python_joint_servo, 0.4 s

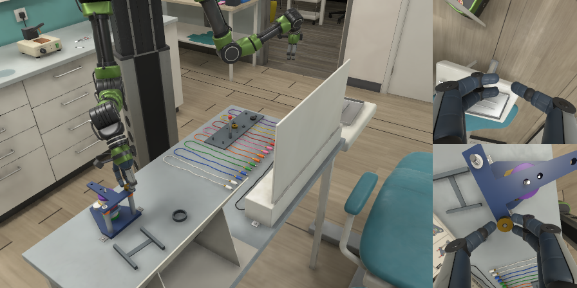R joints 21 13 95 17 -72 155, 577 -377 137, -1 0 -100, -100 -7 1, 25, tips 0 -23 145, 12 19 146, -12 19 147. L joints 74 13 102 -30 -89 -134, 163 709 181, 0 0 -100, -60 80 -1, 17, tips 0 18 130, 12 -17 131, -12 -16 130. Torso joints 756. Base. Camera 1532 -634 909, -71 44 -55, 55 84 -3
right.servo_j([0.364, 0.222, 1.666, 0.289, -1.259, 2.708])
right.gripper.move(0.025)
right.move_thumb(0.000, -0.023, 0.145)
right.move_index(0.012, 0.019, 0.146)
right.move_middle(-0.012, 0.019, 0.147)
left.servo_j([1.295, 0.233, 1.783, -0.530, -1.550, -2.341])
left.gripper.move(0.017)
left.move_thumb(0.000, 0.018, 0.130)
left.move_index(0.012, -0.017, 0.131)
left.move_middle(-0.012, -0.016, 0.130)
torso.move(0.756)
base.move(0.000, 0.000, 0.000)

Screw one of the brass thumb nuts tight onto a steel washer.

right.servo_j([0.403, 0.251, 1.620, 0.483, -1.370, 2.377])
right.gripper.move(0.028)
right.move_thumb(0.000, -0.023, 0.146)
right.move_index(0.012, 0.021, 0.147)
right.move_middle(-0.012, 0.020, 0.146)
left.move_thumb(0.000, 0.017, 0.130)
left.move_index(0.012, -0.018, 0.131)
